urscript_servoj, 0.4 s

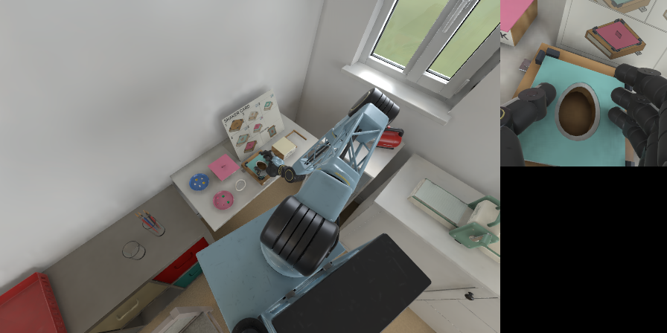R joints 70 85 20 113 -56 -46 42, 580 -268 65, 83 16 -54, 33 -91 24, 67, tips 0 -46 176, 30 44 178, 0 44 178, -30 45 178. Torso joints 818. Camera -2 168 1136, 47 -28 -84, -52 -85 0
servoj([1.2134, 1.4865, 0.3478, 1.9762, -0.9693, -0.7966, 0.7369])
rq_move(143)
set_thumb([0.000, -0.046, 0.176])
set_index([0.030, 0.044, 0.178])
set_middle([0.000, 0.044, 0.178])
set_ring([-0.030, 0.045, 0.178])
set_torso([0.818])

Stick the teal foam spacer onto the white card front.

servoj([1.2171, 1.4225, 0.3537, 2.0499, -1.0749, -0.7651, 0.7610])
rq_move(100)
set_thumb([0.000, -0.059, 0.176])
set_index([0.030, 0.055, 0.178])
set_middle([0.000, 0.055, 0.178])
set_ring([-0.030, 0.056, 0.178])
